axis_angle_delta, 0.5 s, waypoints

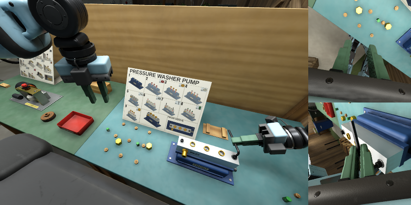R 454 -179 157, -13 86 -50, 12 -48 -87, 5. L 351 277 314, 0 0 -100, 42 -91 0, 28. Base. Camera 156 28 546, 69 25 -68, 34 -94 0

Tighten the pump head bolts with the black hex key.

right position: 0.1 -0.6 0.0; rotation: -0.01 0.04 -1.00 7.8; gripper: 0.0
left position: 0.0 0.0 0.0
base: 0.0 0.0 0.0
